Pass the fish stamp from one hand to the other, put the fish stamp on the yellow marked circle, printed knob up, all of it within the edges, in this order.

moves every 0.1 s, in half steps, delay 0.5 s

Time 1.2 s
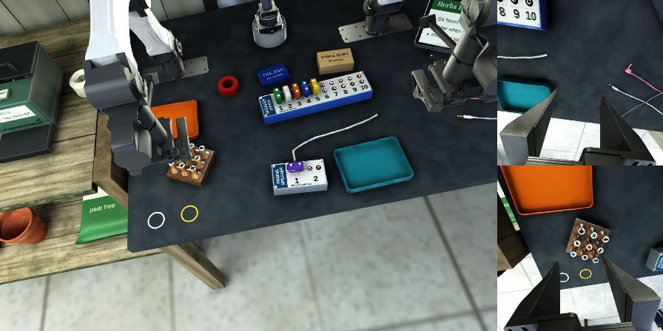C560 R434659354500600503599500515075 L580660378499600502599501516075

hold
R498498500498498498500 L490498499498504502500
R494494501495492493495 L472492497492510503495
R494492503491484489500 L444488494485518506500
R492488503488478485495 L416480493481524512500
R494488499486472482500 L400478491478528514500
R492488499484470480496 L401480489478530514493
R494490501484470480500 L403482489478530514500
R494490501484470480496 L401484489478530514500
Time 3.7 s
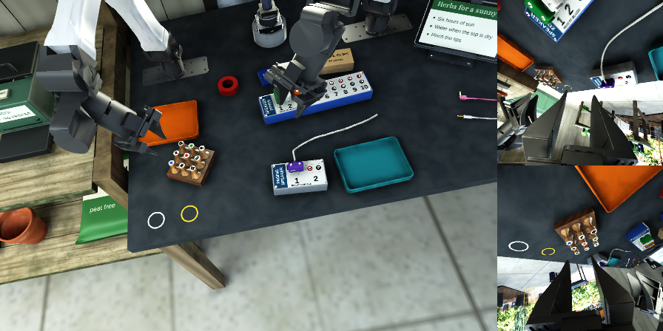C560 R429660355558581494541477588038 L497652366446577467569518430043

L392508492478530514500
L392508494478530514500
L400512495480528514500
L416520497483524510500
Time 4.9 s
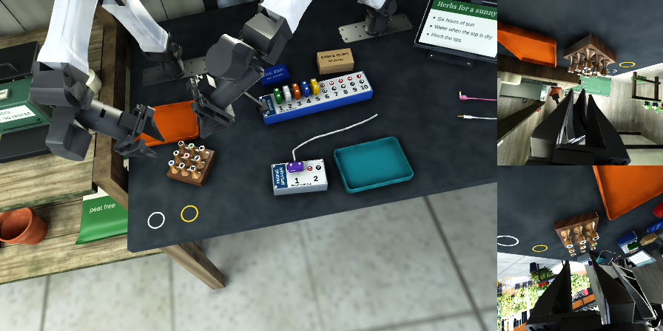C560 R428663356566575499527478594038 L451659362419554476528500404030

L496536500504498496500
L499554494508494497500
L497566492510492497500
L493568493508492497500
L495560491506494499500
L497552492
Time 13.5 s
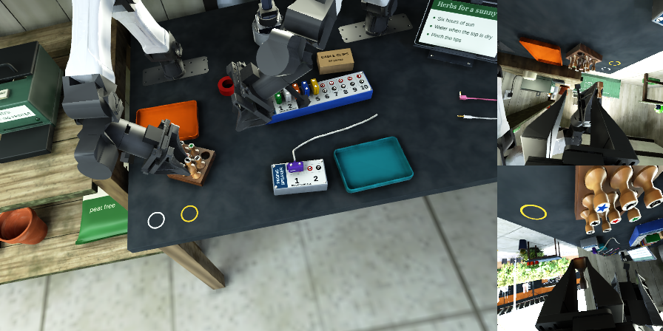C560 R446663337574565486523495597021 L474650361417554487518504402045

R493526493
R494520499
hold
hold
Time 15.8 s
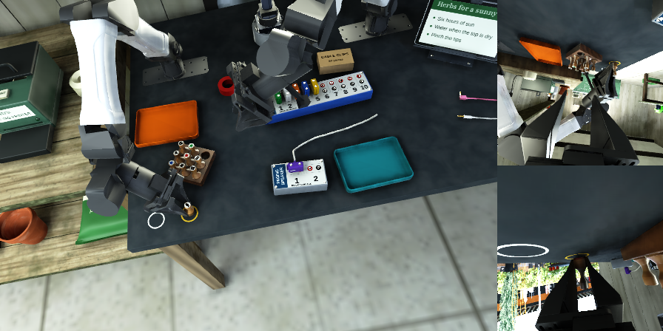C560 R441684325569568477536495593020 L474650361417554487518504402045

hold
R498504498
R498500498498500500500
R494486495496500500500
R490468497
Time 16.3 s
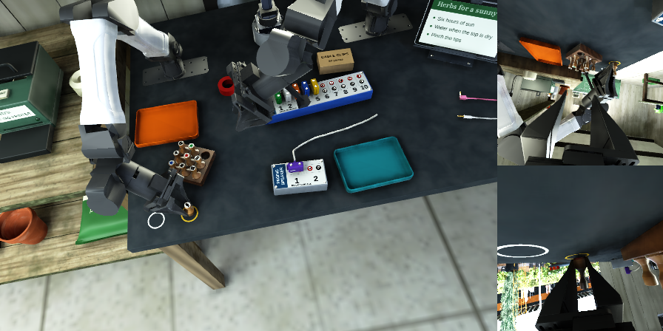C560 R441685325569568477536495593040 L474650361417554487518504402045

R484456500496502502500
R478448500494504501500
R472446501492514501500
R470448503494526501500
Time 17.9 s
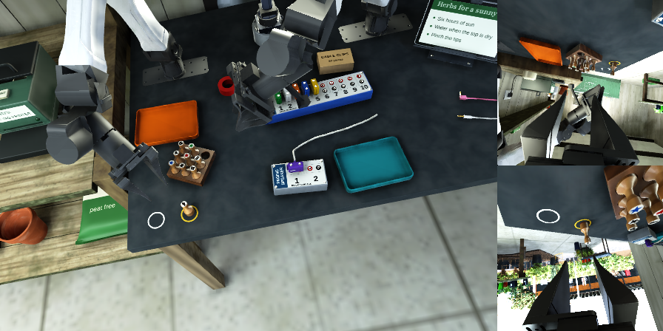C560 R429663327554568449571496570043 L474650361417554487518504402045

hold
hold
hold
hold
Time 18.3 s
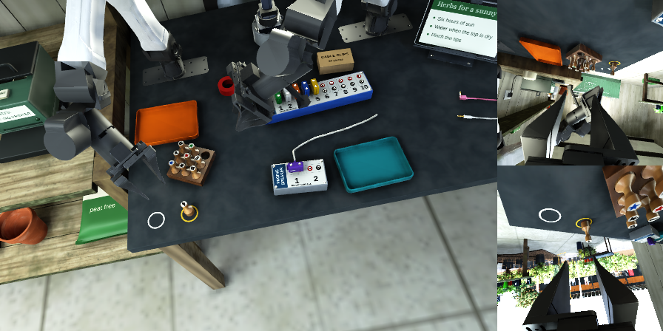C560 R429662328553568449572497569043 L474650361417554487518504402045

L504488500
hold
hold
hold
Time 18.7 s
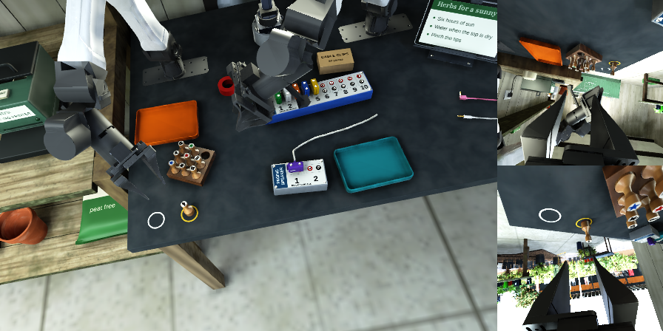C560 R429662328553568449572497569043 L474650361417554487518504402045

hold
hold
hold
hold
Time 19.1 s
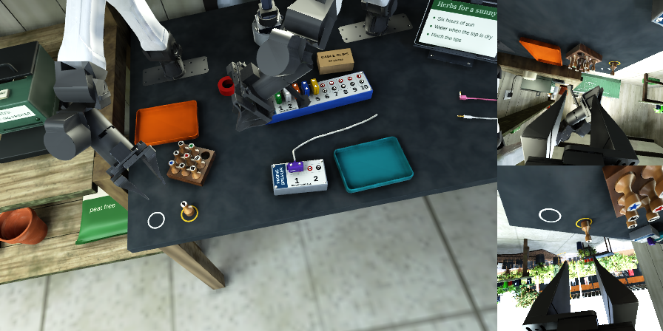C560 R429662328553568449572497569043 L474650361417554487518504402045

done
